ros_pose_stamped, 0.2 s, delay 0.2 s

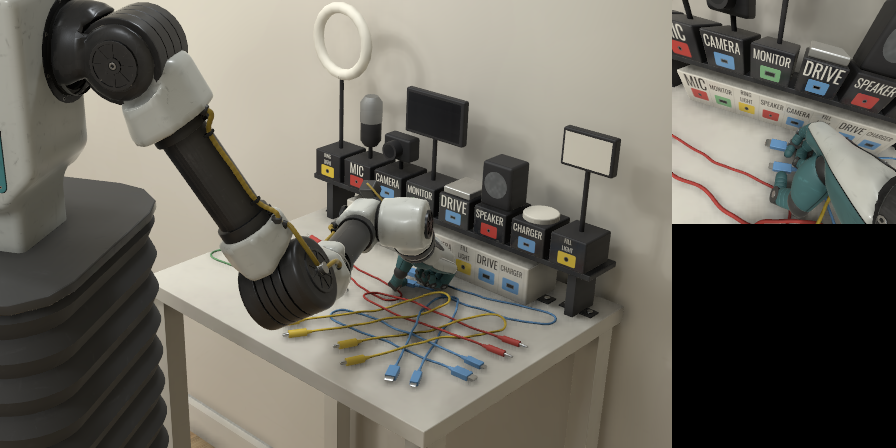R 481 -425 0, 23 33 -91, 82 -57 0, 12, tips 18 28 106, 18 66 107, 6 43 75, -10 40 66, -22 39 59. Base. Camera -1067 -713 809, 88 24 -41, 26 -96 1
pose: {position: {x: 0.4807, y: -0.4249, z: 0.0004}, orientation: {x: -0.868, y: -0.452, z: -0.182, w: 0.098}}
gripper: {position: 0.0115}
thumb: {thumb_x: 0.0177, thumb_y: 0.0280, thumb_z: 0.1060}
index: {index_x: 0.0176, index_y: 0.0657, index_z: 0.1074}
middle: {middle_x: 0.0063, middle_y: 0.0434, middle_z: 0.0746}
ring: {ring_x: -0.0098, ring_y: 0.0401, ring_z: 0.0659}
little: {little_x: -0.0215, little_y: 0.0392, little_z: 0.0595}
base: {forward: 0.0000, left: 0.0000, turn_left: 0.000}

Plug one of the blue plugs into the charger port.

pose: {position: {x: 0.4804, y: -0.4246, z: -0.0096}, orientation: {x: -0.868, y: -0.452, z: -0.182, w: 0.097}}
gripper: {position: 0.0114}
thumb: {thumb_x: 0.0174, thumb_y: 0.0280, thumb_z: 0.1059}
index: {index_x: 0.0175, index_y: 0.0658, index_z: 0.1075}
middle: {middle_x: 0.0063, middle_y: 0.0435, middle_z: 0.0747}
ring: {ring_x: -0.0099, ring_y: 0.0395, ring_z: 0.0661}
little: {little_x: -0.0213, little_y: 0.0393, little_z: 0.0595}
base: {forward: 0.0000, left: -0.0001, turn_left: 0.000}
